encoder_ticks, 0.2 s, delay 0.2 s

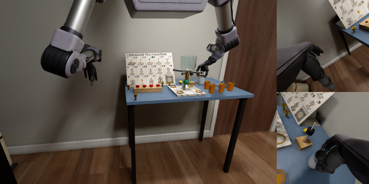R joints 23 36 58 62 -62 -55, 527 -525 82, 0 0 -100, 88 48 0, 46, tips 15 15 124, 23 76 125, 5 75 125, -11 40 65, -27 37 59. L joints -27 24 126 12 -60 16, 346 344 125, 0 0 -100, -100 0 0, 96, tips 15 12 123, 26 -105 124, 5 -106 125, -16 -106 122, -40 -102 103. Torso joints 617. Base. Camera -581 175 361, 93 -13 -33, -14 -99 -1
2308,2457,2707,2758,1338,1420,46,15,15,124,23,76,125,5,75,125,-11,40,65,-27,37,59,1741,2317,3478,2181,1362,2226,96,15,12,123,26,-105,124,5,-106,125,-16,-106,122,-40,-102,103,617,0,0,2048

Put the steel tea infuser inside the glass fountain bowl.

2296,2469,2744,2760,1324,1444,30,16,35,120,22,67,124,5,66,123,-11,40,61,-27,37,55,1741,2316,3478,2181,1362,2225,96,15,12,123,26,-105,124,5,-106,125,-16,-106,122,-40,-102,103,617,0,0,2048
